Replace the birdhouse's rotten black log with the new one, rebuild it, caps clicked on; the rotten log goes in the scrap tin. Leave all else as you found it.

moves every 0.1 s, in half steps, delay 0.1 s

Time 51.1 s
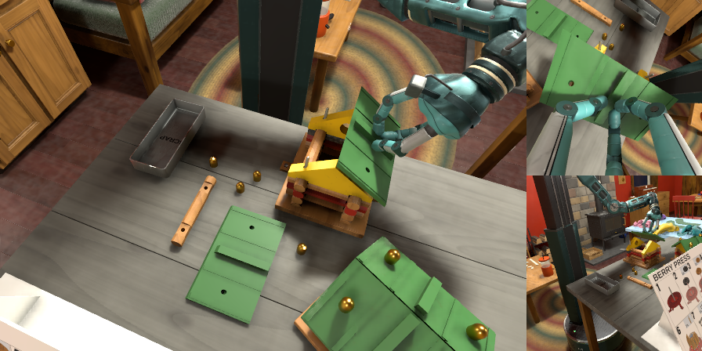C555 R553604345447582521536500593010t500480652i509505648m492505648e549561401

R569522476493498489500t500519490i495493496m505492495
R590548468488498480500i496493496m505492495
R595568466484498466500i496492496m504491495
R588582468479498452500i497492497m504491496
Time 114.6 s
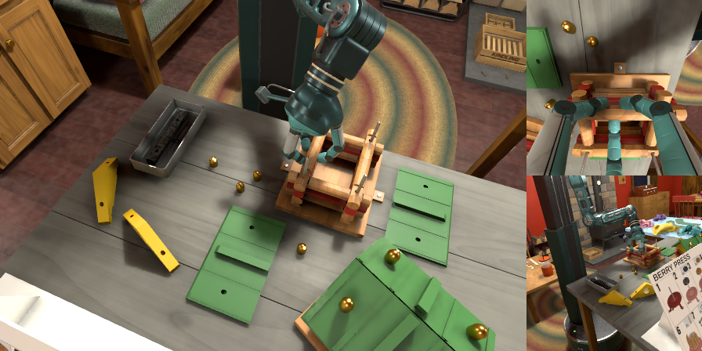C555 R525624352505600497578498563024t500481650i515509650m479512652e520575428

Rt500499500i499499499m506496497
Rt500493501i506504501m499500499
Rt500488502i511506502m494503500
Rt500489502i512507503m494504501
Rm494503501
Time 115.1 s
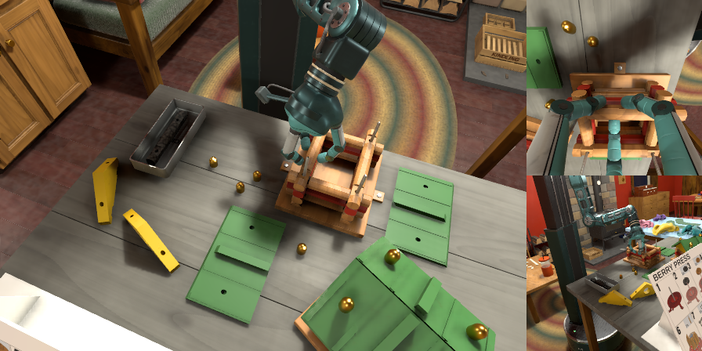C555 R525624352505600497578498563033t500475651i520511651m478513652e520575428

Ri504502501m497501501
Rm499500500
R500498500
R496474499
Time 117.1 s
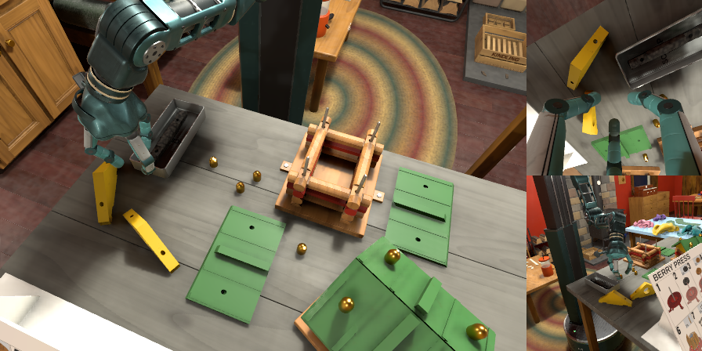C555 R441619343502600499597498524047t500468653i528516653m473516653e494564402

R428508493500510503500
R463506495500506503500
hold
hold
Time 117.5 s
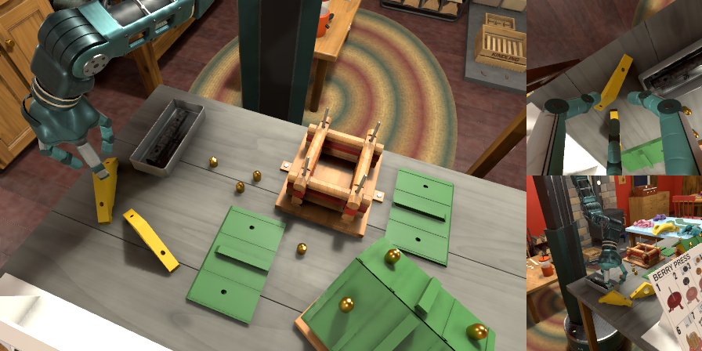C555 R425621342501600500599499515047t500468653i528516653m473516653e483556396

hold
hold
hold
R501522498
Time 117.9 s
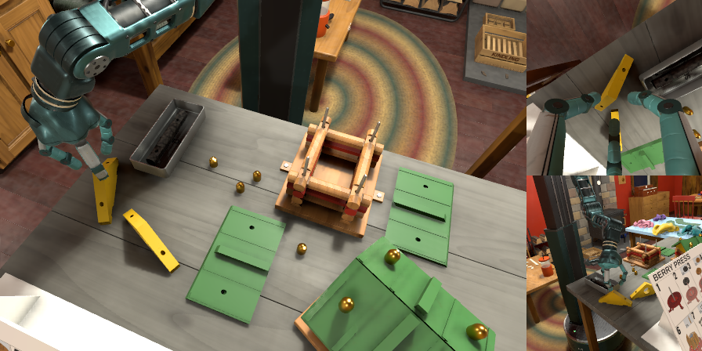C555 R425621342500600500599500515047t500468653i528516653m473516653e483556396

R503540497
R501546498
R501542498499498502500
R500534500
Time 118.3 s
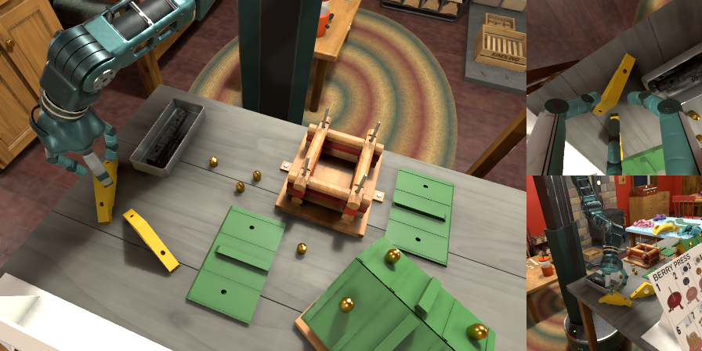C555 R425627342500600500599499515047t500468653i528516653m473516653e483554394

R500526500
hold
hold
hold
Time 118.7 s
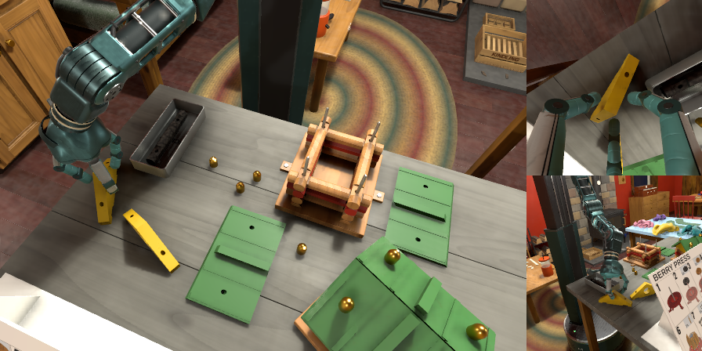C555 R425632342500600500599500516047t500468653i528516653m473516653e482553393

Rt500506500i495497500m505497500
Rt500512500i490494500m510494500
Rt500512500i489494500m511494500
Rt500502499i497498499m503499499
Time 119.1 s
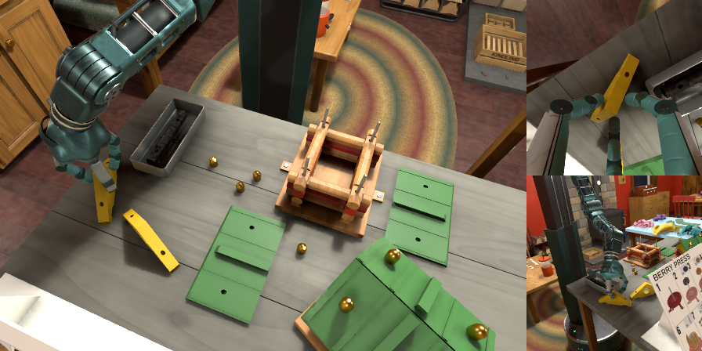C555 R425632342500600500599500516033t500476653i522513653m478513653e482553393

Rt500506497i492495496m508496496
Rt500512494i486492492m513492492
Rt500516493i483490491m517490491
Rt500516493i487492493m513492493
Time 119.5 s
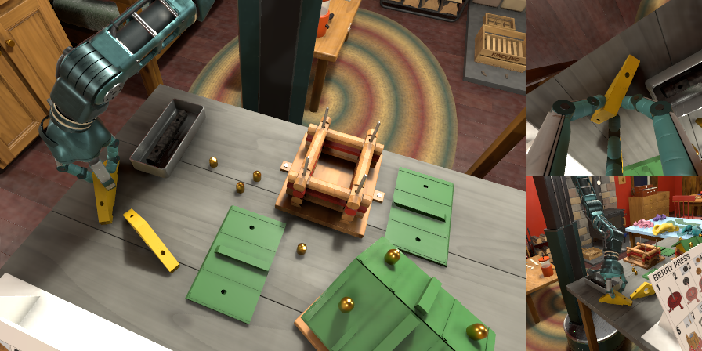C555 R425632342500600500599500516022t500477652i515509650m485509650e482554393

R501488498i487493493m513492493
R507464498500498500500
R529444495499490502500
R562432494499480502500
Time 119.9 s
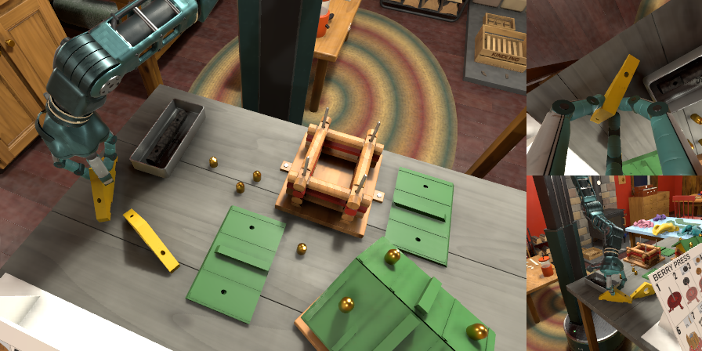C555 R426627341500600500599500517018t500476653i512507649m488507649e483555395

R590434493497474500500
R609442493496468502500
R619450493496464502500
R623456494496464502500i490494494m510494494
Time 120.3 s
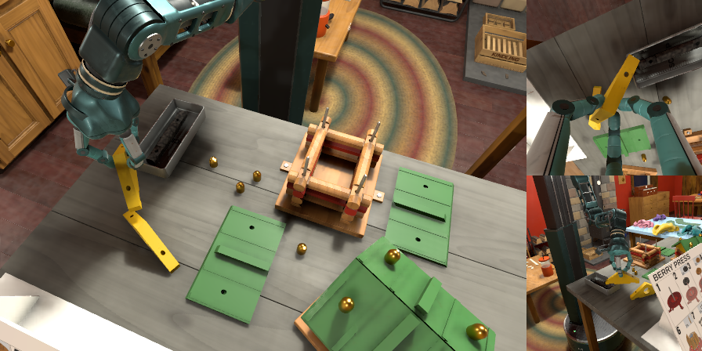C555 R442614340498600497594503533018t500476653i512507649m488507649e495565403

R625462495496464502500
R626464497496464502500
R627466495499464502500
R627468495499466502500
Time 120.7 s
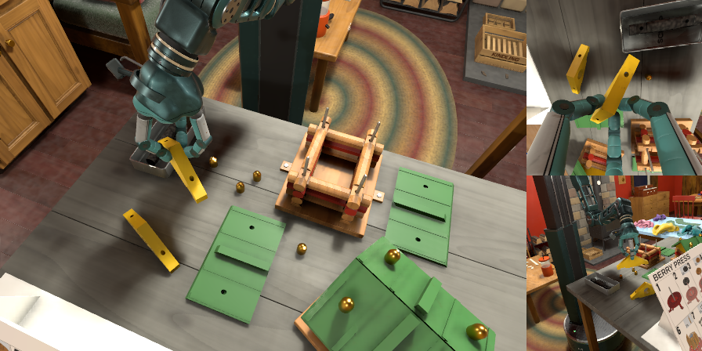C555 R471604338497600493581507559018t500476653i512507649m488507649e507570411

R627470495497466503500
R626470497497466503500
R628472498499466502500
R628474498499466502500i491493494m509493494
